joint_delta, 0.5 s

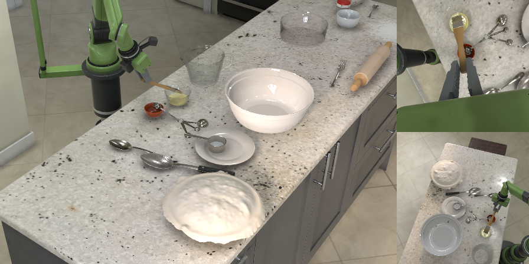R joints -8 21 97 -4 90 28, 333 134 149, -25 35 -90, 82 57 0, 15. Camera 2023 -1 1204, -79 15 -60, 17 99 2

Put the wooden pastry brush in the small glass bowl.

R481520555552410515485
